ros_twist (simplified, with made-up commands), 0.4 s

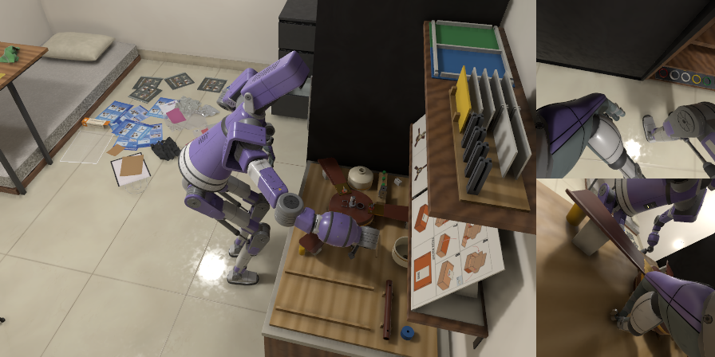R 490 -441 814, 29 18 -94, -52 86 0, 0, tips 15 38 125, 16 53 126, 6 44 74, -10 40 66. L 122 312 519, -59 -53 -61, -65 -12 75, 96, tips 15 12 123, 21 -106 124, 4 -106 125, -13 -107 122. Base. Camera 157 -1440 2181, 0 71 -71, 100 -1 -1

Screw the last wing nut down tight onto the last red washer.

right_twist: {linear: {x: 0.000, y: 0.000, z: 0.000}, angular: {x: 0.00, y: 0.00, z: 0.00}}
right_gripper: {position: 0.000}
right_thumb: {thumb_x: 0.004, thumb_y: 0.018, thumb_z: -0.005}
right_index: {index_x: 0.003, index_y: -0.020, index_z: -0.005}
right_middle: {middle_x: 0.000, middle_y: 0.000, middle_z: -0.012}
right_ring: {ring_x: 0.000, ring_y: 0.000, ring_z: -0.012}
left_twist: {linear: {x: 0.000, y: 0.000, z: 0.000}, angular: {x: 0.00, y: 0.00, z: 0.00}}
left_gripper: {position: 0.096}
left_thumb: {thumb_x: 0.000, thumb_y: 0.000, thumb_z: 0.000}
left_index: {index_x: 0.000, index_y: 0.000, index_z: 0.000}
left_middle: {middle_x: 0.000, middle_y: 0.000, middle_z: 0.000}
left_ring: {ring_x: 0.000, ring_y: 0.000, ring_z: 0.000}
cmd_vel: {linear: {x: 0.000, y: 0.000}, angular: {z: 0.000}}
